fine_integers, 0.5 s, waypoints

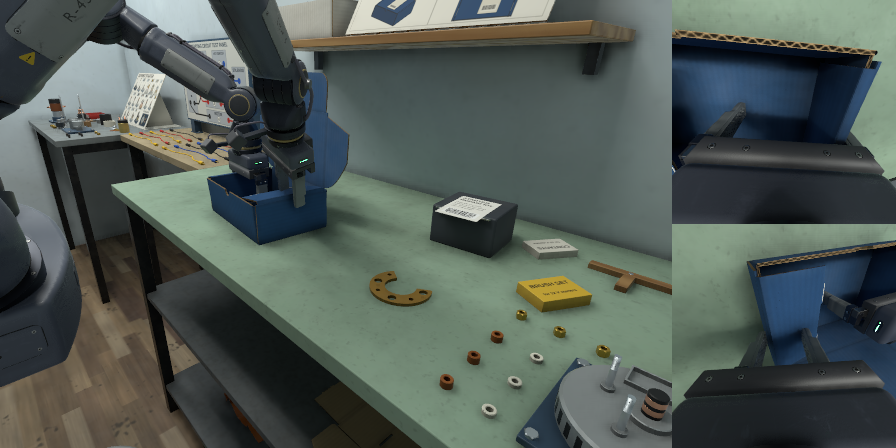R 543 -100 85, 25 28 -93, 9 95 31, 50. L 552 73 15, 0 0 -100, 10 100 0, 109. Base. Camera 120 -695 315, 62 68 -38, 74 -67 0
54349,-9993,8474,1846,28651,4410,5007,55151,7329,1497,1522,31376,69,10888,0,0,0

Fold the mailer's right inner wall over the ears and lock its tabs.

55126,-10038,4238,1350,27478,142,4998,55058,7352,601,1443,31398,542,11000,4,9,-2
